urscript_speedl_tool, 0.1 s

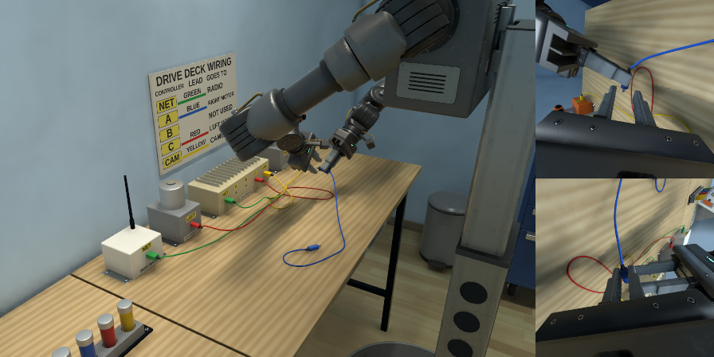R 182 567 1295, -60 69 -40, -39 -69 -61, 13. L 147 553 1288, 47 69 55, -38 72 -58, 30. Base. Camera 681, 0 42 91, 100 0 0

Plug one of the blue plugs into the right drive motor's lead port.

speedl(in_tool([-0.120, -0.109, -0.021, 0.50, 0.02, -0.19]), a=5) # right
rq_move(255) # right
speedl(in_tool([0.050, 0.120, -0.182, -0.42, 0.02, 0.22]), a=5) # left
rq_move(186) # left
set_base([0.000, 0.000, 0.00])
